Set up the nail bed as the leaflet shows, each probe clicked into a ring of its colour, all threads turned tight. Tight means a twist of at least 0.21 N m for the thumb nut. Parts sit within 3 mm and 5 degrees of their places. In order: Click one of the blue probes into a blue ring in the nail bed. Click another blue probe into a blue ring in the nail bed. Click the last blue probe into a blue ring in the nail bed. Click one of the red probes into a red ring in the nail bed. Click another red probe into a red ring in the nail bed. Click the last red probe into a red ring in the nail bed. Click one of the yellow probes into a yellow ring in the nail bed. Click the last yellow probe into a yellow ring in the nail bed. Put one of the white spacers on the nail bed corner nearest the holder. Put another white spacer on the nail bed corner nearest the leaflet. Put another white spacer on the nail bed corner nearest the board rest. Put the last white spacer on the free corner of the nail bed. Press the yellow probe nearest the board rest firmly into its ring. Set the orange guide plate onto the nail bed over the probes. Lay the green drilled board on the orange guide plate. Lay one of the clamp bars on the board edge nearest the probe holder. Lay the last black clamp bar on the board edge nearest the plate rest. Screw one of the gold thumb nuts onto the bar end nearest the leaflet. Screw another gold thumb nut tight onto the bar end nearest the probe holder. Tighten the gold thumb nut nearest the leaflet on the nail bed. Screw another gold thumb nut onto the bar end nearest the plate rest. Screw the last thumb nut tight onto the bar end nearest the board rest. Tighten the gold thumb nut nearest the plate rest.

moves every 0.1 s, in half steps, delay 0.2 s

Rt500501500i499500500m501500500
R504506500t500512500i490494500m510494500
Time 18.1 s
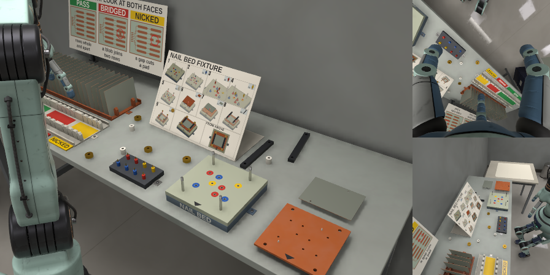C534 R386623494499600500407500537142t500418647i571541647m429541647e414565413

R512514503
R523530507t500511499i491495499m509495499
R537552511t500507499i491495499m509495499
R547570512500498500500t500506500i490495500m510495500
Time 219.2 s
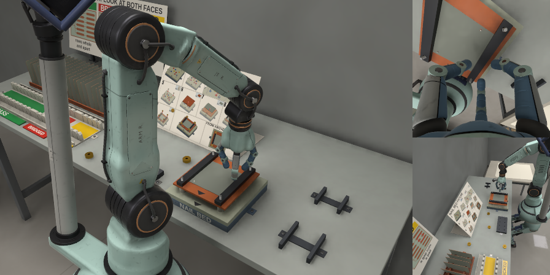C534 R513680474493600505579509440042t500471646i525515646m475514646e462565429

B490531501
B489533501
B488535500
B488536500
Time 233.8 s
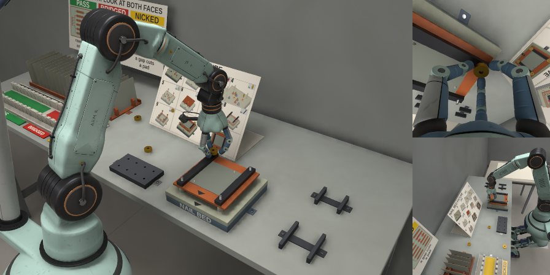C534 R498690510500600500551500586033t500475646i521513646m479512646e444576464

R500500500500382500500
R500500500498382500500
R500500500498382500500
R500500500500380502500
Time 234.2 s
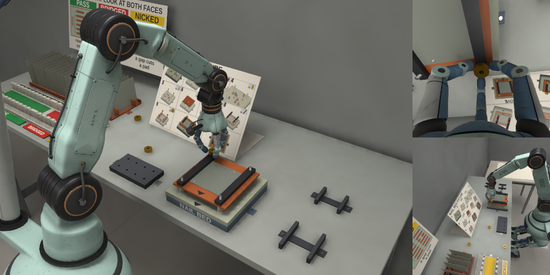C534 R498690510500600501465499594033t500475646i521513646m479512646e444576464

R500500500500382502500
R500500500500392500500
R500500500500430500500
R500500500500474500500
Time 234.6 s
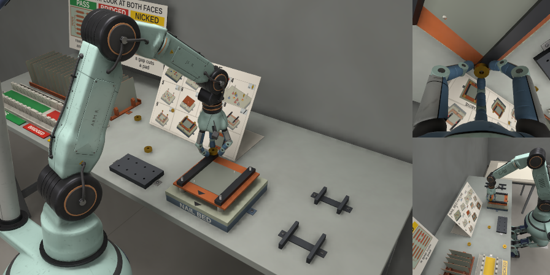C534 R498690510499600500406499533033t500475646i521513646m479512646e445576465

hold
hold
Rt500504500i497498500m504498500
hold
Rt500504500i497498500m504498500
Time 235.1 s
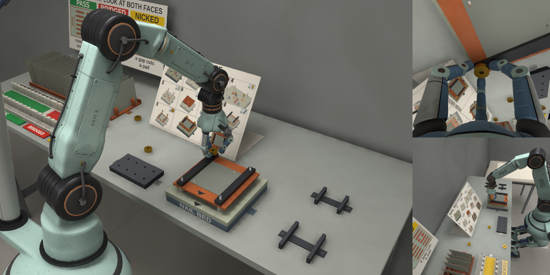C534 R498690510499600500400499502033t500475646i521513646m479512646e445576465

R500500500500504500500t500504500i497498500m504497500
R500500500500510500500t500499500i496498500m500500499
R500500500500520500500t500503499i497498499m504497498
R500502500500558498500t500509496i489493494m512493494
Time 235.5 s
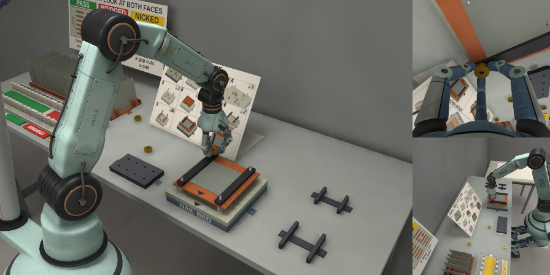C534 R498689510499600500400499505026t500479647i519511647m482511647e444576465

R500502500500596498500t500513495i485492492m516490492
R500500500500612500500t500513494i484493491m516490491
R500500500502616500500t500514493i482493490m517489490
R500500500502620500500t500515492i480492489m519488489
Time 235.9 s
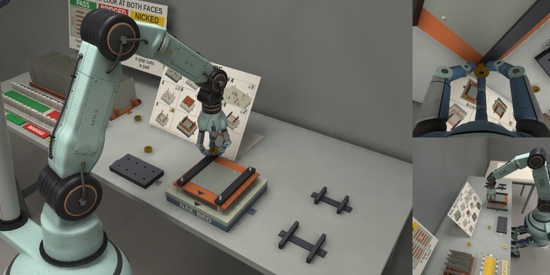C534 R498690510500600500415500553023t500480646i518509646m484510646e444576464

R500500500500620500500t500516492i479491488m519487488
R500500502500616500500i479492489
R500498502500618500500
R502498502500618500500
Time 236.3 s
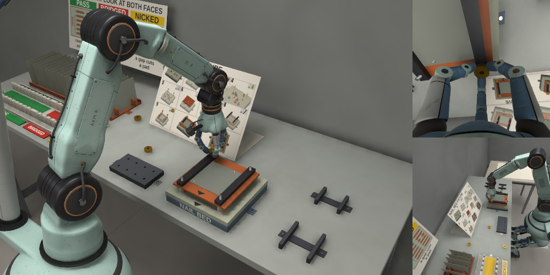C534 R498690510500600500487500599023t500481646i518508645m484510646e444576464

R502500502500620500500
R502498502500620498500
R502498500500620498500
R502498500502616500500i478493489m519486488
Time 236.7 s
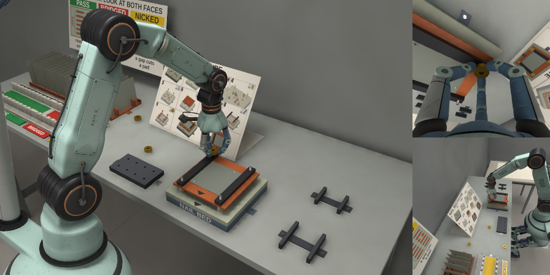C534 R498690510500600500569500572023t500481646i518508645m484510646e444576465

R502498500502618500500
R502498500500618498500
R502498500500618498500
R502498500500618500500
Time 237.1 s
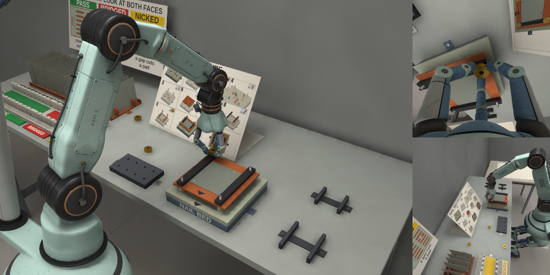C534 R498690510500600500600500493023t500481646i517509646m483509646e444576465

R502498498502618500500
R502498498500618498500
R500498498500618498500
R500498498500616500500
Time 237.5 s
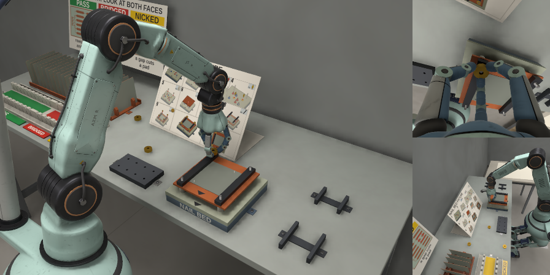C534 R498690510500600500557500418023t500481646i516509646m483509646e444576465

R500498498500618500500
R500498498500620500500
R500498500500608498500
R500498500500568500500
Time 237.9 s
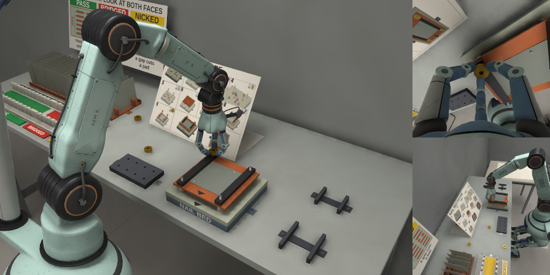C534 R498690510499600500473500404023t500481646i516509646m483509646e445576465

R500498500500524500500
Rt500513494i482495491m517489490
Rt500511495i486496493m514491492
hold
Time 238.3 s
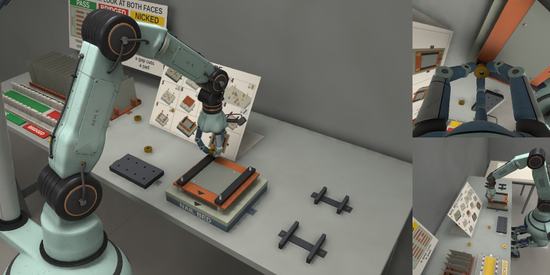C534 R498690510499600500436500423023t500481646i516510646m482509646e445576465

Rm515491492
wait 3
Rt500505498i493497497m508496497
R498496500t500501500i499500500m501500500
R498496500500492500500t500498500i502501500m498501500
R500498500500478500500t500497500i502502500m497501500
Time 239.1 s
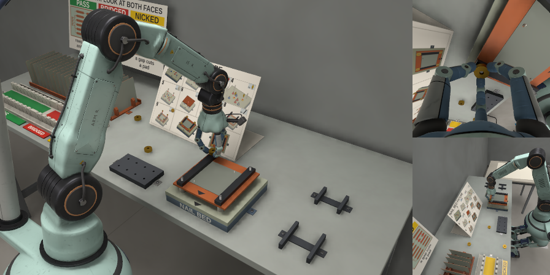C534 R498690510500600500437500422024t500480646i517511646m482509646e445576465

R500498500500440500500
R500500498500404500500
R500500498500386500500
R500500500500384500500i501500500m499501500
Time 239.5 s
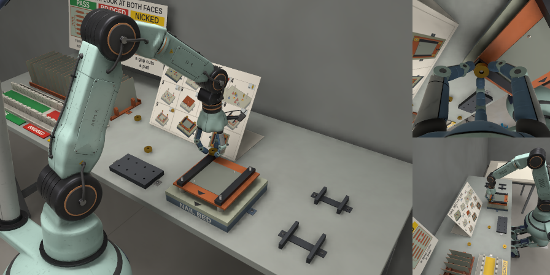C534 R498689510500600500465500406030t500477646i519512646m479510647e444576465

R500500500500384500500t500499500i502500500
R500500500500382500500m500502500
R500500500500382500500t500498500i502500500
R500500500500384500500m500501500
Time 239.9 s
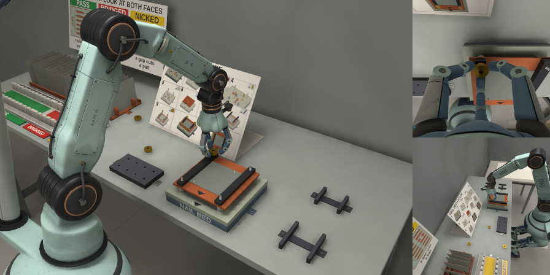C534 R498689510500600500549500413032t500477646i520513646m478511647e444576464

R500500500500382500500
R500500500498384500500
R500500500498382500500
R500500500500382500500
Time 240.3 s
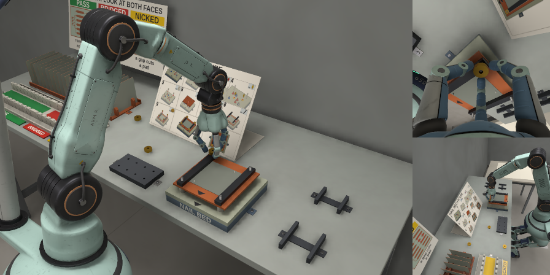C534 R498689510500600500598500482034t500475646i521513646m478512647e444576464

R500500500500382502500
R500500500500384502500
R500500500500382500500
R500500500500382500500
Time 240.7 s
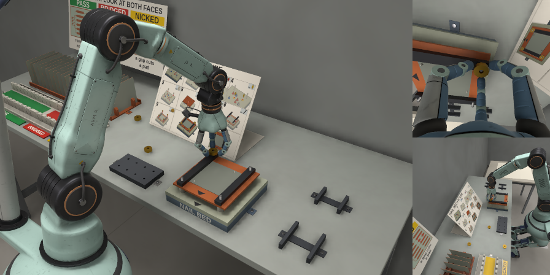C534 R498689510500600500577500564034t500475646i521513646m478512647e444576464

R500500500498384500500
R500500500498384500500
R500500500500380500500
R500500500500382500500
